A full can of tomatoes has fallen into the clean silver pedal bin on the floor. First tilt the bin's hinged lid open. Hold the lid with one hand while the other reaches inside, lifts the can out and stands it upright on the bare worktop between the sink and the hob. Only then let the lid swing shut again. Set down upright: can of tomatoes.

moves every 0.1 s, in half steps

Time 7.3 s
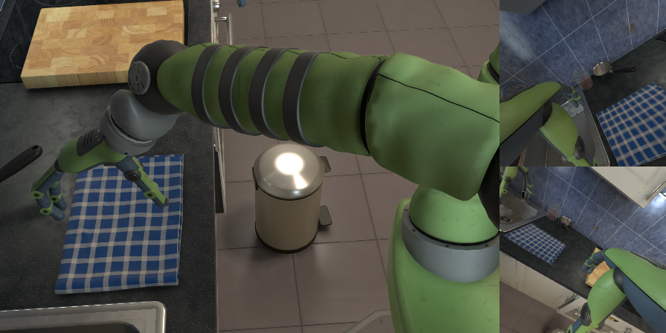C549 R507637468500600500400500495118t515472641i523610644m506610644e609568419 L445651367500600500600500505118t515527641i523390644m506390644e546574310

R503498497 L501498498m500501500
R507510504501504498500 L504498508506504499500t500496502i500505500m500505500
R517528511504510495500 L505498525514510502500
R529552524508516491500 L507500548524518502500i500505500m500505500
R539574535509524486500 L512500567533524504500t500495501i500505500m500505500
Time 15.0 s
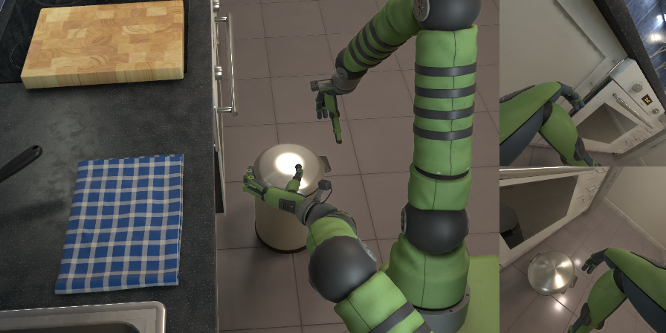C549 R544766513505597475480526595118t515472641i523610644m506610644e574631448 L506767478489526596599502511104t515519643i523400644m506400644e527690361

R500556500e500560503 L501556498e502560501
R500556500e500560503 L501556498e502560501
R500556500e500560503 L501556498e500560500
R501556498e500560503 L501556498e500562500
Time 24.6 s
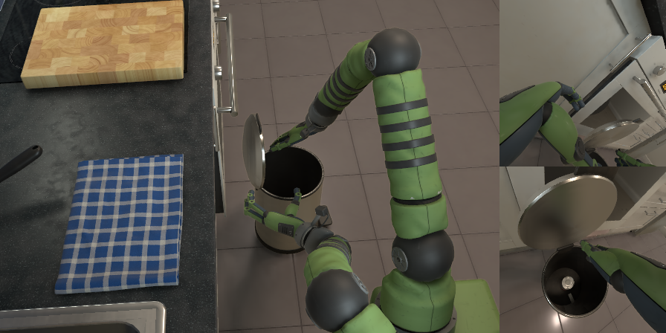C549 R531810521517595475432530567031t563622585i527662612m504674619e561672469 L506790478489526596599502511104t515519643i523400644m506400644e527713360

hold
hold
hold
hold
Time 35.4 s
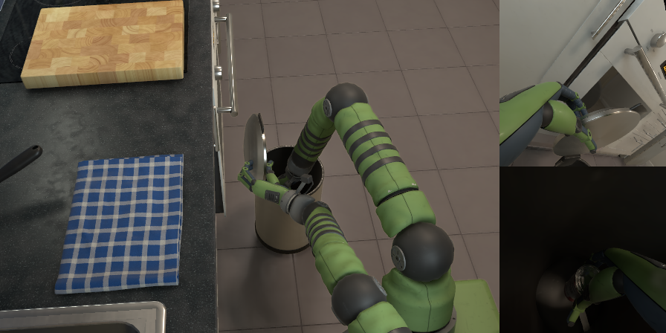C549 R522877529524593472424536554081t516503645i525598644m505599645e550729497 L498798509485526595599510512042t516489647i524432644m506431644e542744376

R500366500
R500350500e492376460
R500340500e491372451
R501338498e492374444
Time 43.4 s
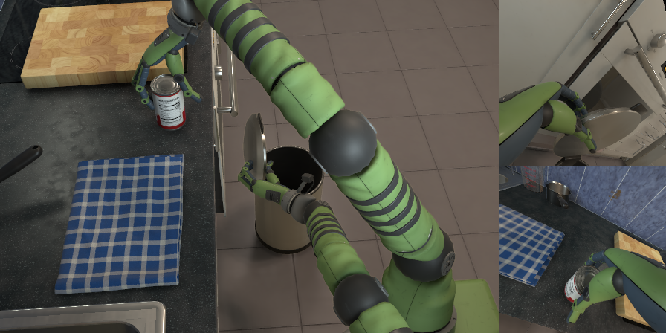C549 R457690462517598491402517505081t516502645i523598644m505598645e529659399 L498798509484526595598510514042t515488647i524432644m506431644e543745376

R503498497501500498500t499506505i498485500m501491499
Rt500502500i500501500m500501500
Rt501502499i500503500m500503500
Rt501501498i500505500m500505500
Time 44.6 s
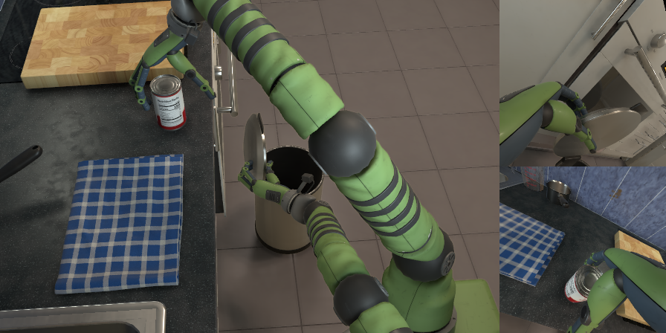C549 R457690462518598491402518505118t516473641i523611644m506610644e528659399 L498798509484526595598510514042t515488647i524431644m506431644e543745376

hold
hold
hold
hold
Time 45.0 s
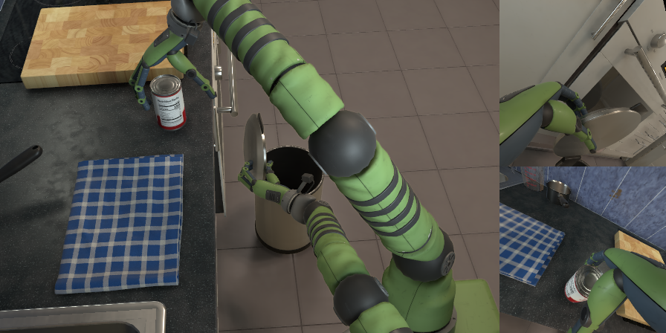C549 R457690462518598491402518505118t515473641i523611644m506610644e528659399 L498798509484526595598510514042t515488647i524431644m506431644e543745376

hold
hold
R501490498
R496478499
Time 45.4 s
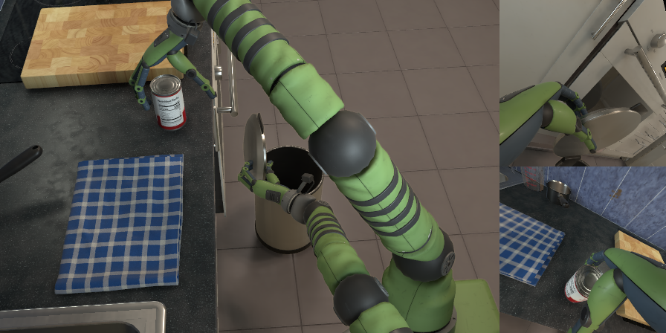C549 R457690462518598491402518505118t515473641i523611644m506610644e528659399 L498798509484526595598510514042t515488647i524432644m506431644e543745376

R494458501502500501500
R494440501503500503500
R508424506505500507500
R525416511506500508500
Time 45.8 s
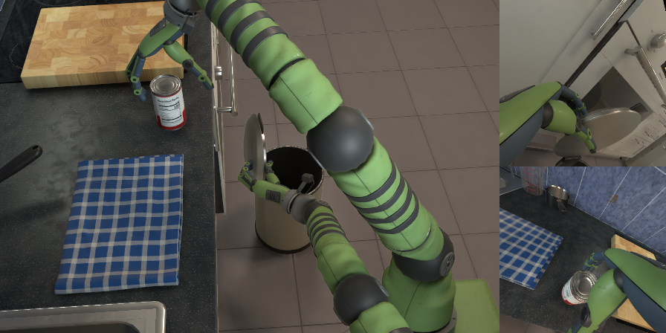C549 R456683462517598492402517505118t516473641i523611644m506610644e528659402 L498798509484526595598510514042t515488647i524432644m506431644e543745376

R557422522506502508500
R594438531505506507500
R621454539503508505500
R636466543503508505500
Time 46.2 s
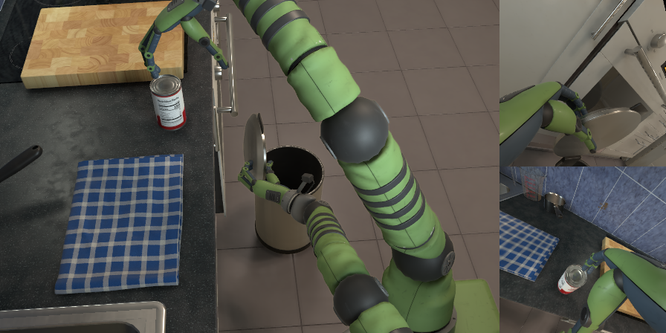C549 R466673466513599495401513508118t516473641i523611644m506610644e535655403 L498798509484526595598510514042t515488647i524432644m506431644e543745376

R617476538502506504500 Le491502498
R579486524502504501500e534486497 Le482510490
Re520492501 Le472518487
Le467524483
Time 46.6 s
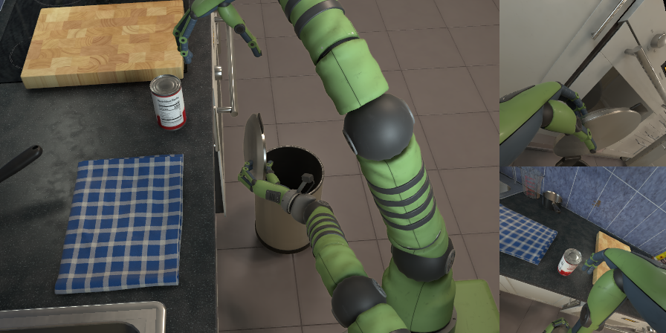C549 R480670471511599495401511510118t516473641i523611644m506610644e542652401 L498798509483526595598510514042t515488647i524432644m506431644e542746376

Le466530485
Le469528482
Le470532483
R510494501 L508498499500502503500e479532488
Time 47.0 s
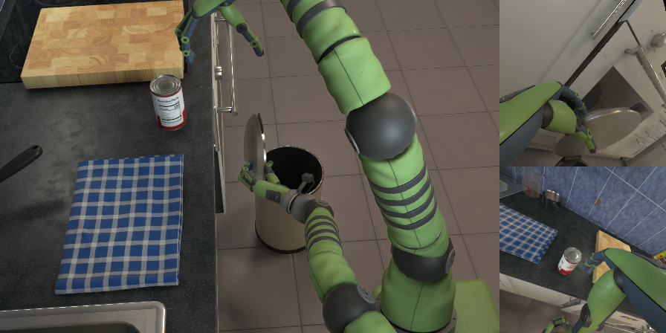C549 R481670471511599495401512510118t516473641i523611644m506610644e543652401 L498798509483526595598510514042t515488647i524432644m506431644e537751373

R530492507502502501500 L524500502501502508500
R541490511 L540504505498502514500
R536492509 L552508507497504519500
L559512507498504522500
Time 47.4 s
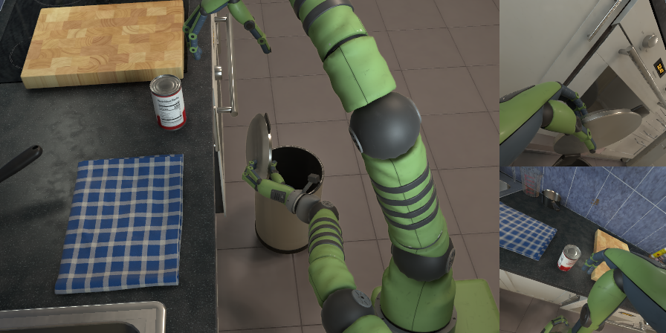C549 R484669473511599496401511511118t516473641i523611644m506610644e544651401 L501798510482526595598515515042t515488647i524431644m506430644e538754373

L560518509496504523500
L559522507496502523500
L555524506496502520500t503494501i498508498
L547522506496502515500
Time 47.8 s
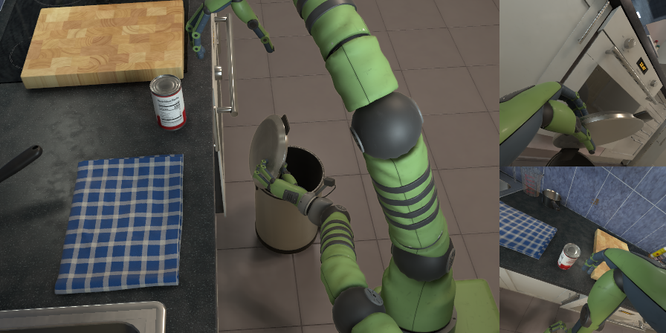C549 R486669473511599496401511511118t516473641i523611644m506610644e544651400 L509800511478524595595529514044t513489647i524431644m507428645e544757376

L533518504
hold
hold
hold
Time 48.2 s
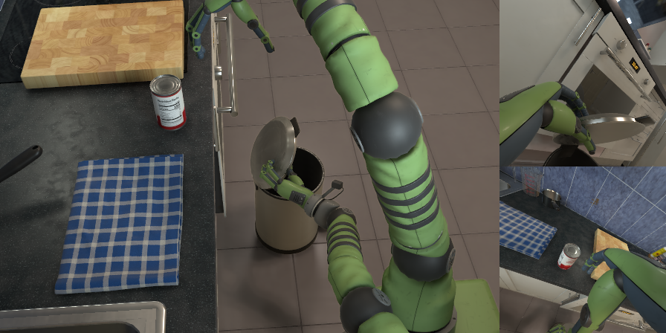C549 R486669473511599496401511511118t516473641i523611644m506610644e544651401 L512802511477523594593534514045t513489647i524431644m507427645e548760377

Lt505493501
hold
hold
hold
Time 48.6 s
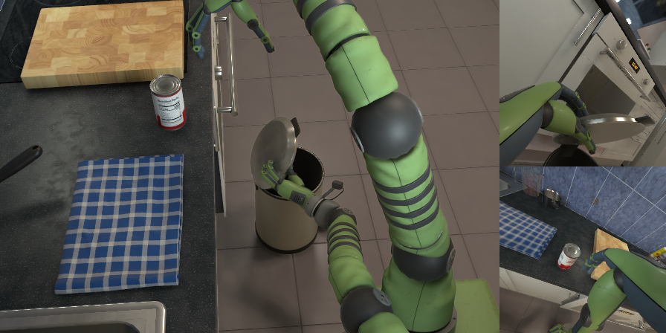C549 R486669473511599496401511511118t516473641i523611644m506610644e544651401 L513802511477523594593534514045t514489647i524431644m507427645e548760377

hold
hold
hold
hold
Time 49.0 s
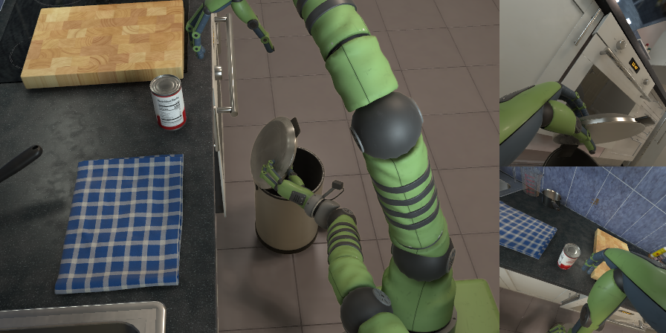C549 R486669473511599496401511511118t516473641i523611644m506610644e544651401 L513802511477523594593534514045t514489647i524431644m507427645e548760377

Lt506493501
hold
hold
hold
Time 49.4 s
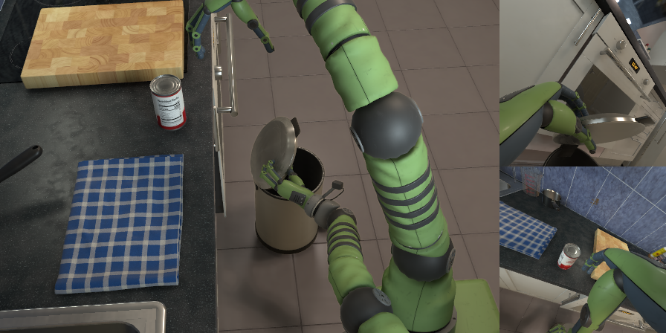C549 R486669473511599496401511511118t516473641i523611644m506610644e544651401 L513802511477523594593534514044t515488647i524431644m507427645e548760377

hold
hold
hold
hold
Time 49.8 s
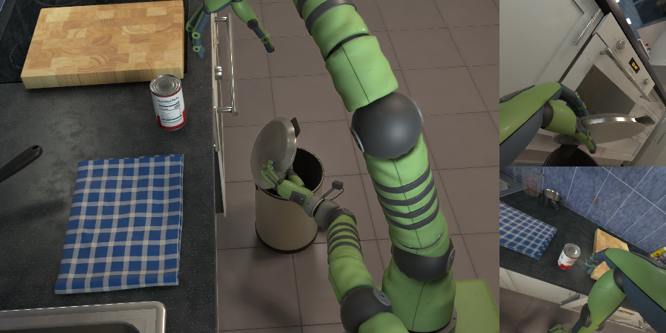C549 R486669473511599496401511511118t516473641i523611644m506610644e544651401 L513802511477523595593534514044t515488647i524431644m507427645e548760377

hold
hold
hold
hold
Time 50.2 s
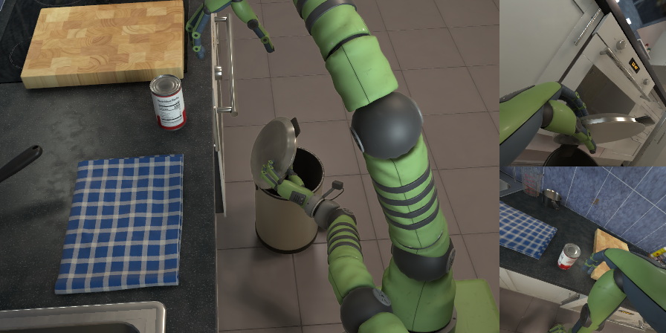C549 R486669473511599496401511511118t516473641i523611644m506610644e544651401 L513802511477523595593534514044t515488647i524431644m507427645e548760377

hold
hold
hold
hold
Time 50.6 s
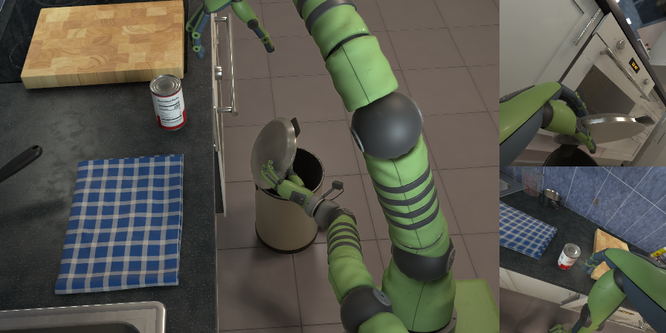C549 R486669473511599496401511511118t516473641i523611644m506610644e544651401 L513802511477523595593534514044t515488647i524431644m507427645e548760377

hold
hold
hold
hold
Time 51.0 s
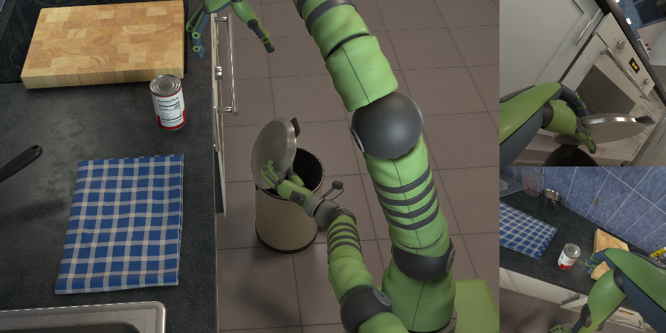C549 R486669473511599496401511511118t516473641i523611644m506610644e544651401 L513802511477523595593534514044t515488647i524431644m507427645e548760377

L501498498500500500500
hold
Lt506493500m498509498
hold
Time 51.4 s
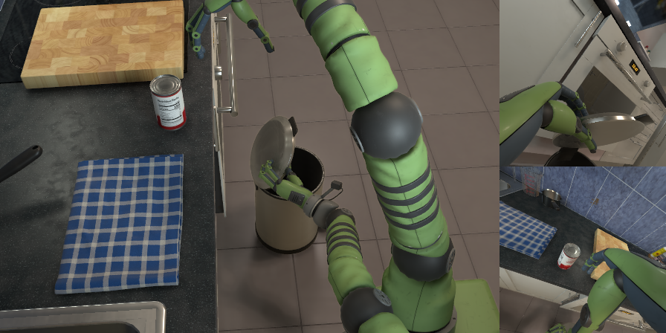C549 R486669473511599496401511511118t516473641i523611644m506610644e544651401 L511801511476522595592535516043t516488647i524432644m507429645e548760377

hold
hold
L501498498500500500500
hold
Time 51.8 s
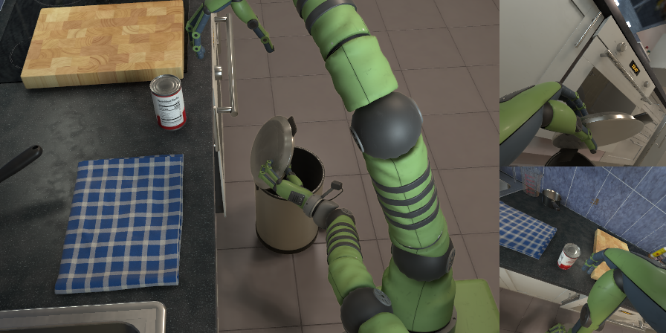C549 R486669473511599496401511511118t516473641i523611644m506610644e544651401 L511801511475522595592535516044t516489647i524432644m506429645e548760377

hold
hold
Lt502494501m500506499
hold
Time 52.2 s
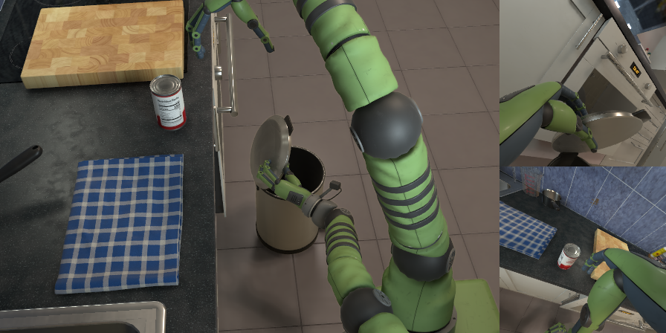C549 R486669473511599496401511511118t516473641i523611644m506610644e544651401 L510800511474520594592536517042t518488647i523432644m506430645e548760377

Lt501497500i499504499m500503499
Lt500501500i500499500m500500499
Lt500501500m500499500
Lt500502500i500499500m500498500
